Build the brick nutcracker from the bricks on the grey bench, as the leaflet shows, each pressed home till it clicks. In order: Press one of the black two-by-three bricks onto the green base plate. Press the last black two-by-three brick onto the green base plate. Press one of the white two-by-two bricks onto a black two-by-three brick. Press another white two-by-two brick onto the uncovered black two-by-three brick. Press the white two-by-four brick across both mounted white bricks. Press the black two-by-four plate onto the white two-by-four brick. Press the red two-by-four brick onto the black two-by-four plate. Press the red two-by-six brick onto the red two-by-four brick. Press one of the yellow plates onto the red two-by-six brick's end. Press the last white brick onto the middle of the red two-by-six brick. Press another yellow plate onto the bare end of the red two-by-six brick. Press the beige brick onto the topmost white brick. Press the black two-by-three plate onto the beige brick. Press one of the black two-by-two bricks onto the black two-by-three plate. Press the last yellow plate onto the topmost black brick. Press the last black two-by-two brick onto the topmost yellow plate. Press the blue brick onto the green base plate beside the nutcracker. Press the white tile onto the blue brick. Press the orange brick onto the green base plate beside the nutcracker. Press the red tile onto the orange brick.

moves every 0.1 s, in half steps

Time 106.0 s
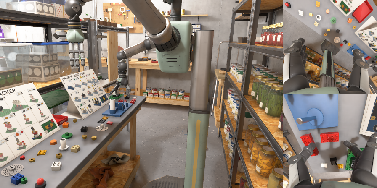C514 R464608659500600500404500528079t500450645i523602630m500546647r477603629e517507701 L424524501500600500469500595126t500576645i523426647m500426647r477426647e484448457

R504516496
R502510500
hold
R502500500
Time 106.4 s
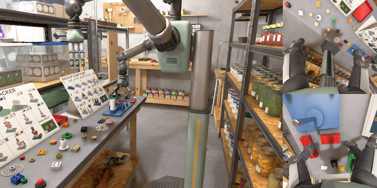C514 R464610659500600500404500528078t500451645i523602630m500547647r477603629e517508701 L424524501500600500469500595126t500576645i523426647m500426647r477426647e484448457

hold
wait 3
R500504500
R500512500500500498500
R500520500
